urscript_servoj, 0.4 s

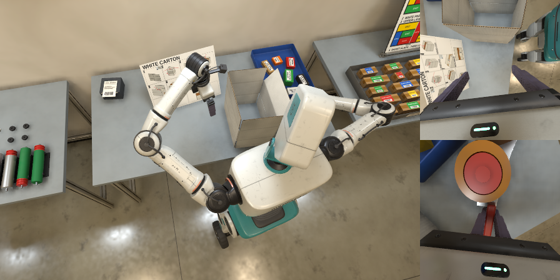R joints 102 84 -125 120 -103 70 94, 339 -400 19, 2 -3 -100, -82 -57 0, 22. L joints 121 33 -83 89 -63 103 -26, 442 116 398, 9 -15 -98, -100 -2 -9, 128. Torso joints 400. Base. Camera -105 342 1264, 38 -18 -91, -39 -92 1
servoj([1.7843, 1.4666, -2.1781, 2.0994, -1.7974, 1.2243, 1.6416]) # right
rq_move(211) # right
servoj([2.1134, 0.5703, -1.4476, 1.5514, -1.1040, 1.7939, -0.4565]) # left
rq_move(0) # left
set_torso([0.400])
set_base([0.000, 0.000, 0.0000])

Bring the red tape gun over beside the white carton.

servoj([1.7837, 1.4660, -2.1779, 2.0979, -1.7965, 1.2235, 1.6496]) # right
rq_move(146) # right
set_base([0.000, 0.000, 0.0002])
